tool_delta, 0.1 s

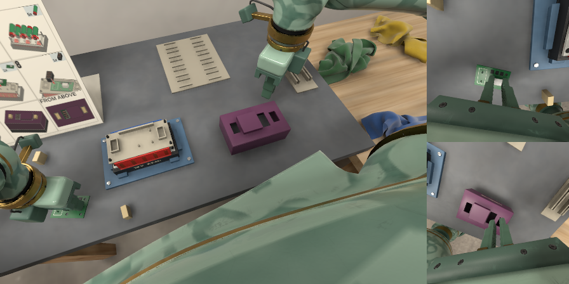R 122 349 315, 0 100 -1, 52 0 86, 9. L -302 453 88, 0 100 -1, 100 0 0, 17. Base. Head -29 62. Camera 472, 0 88 47, 100 0 0

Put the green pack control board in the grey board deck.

R500500500500500500501 L502502478500500500492 B500500500
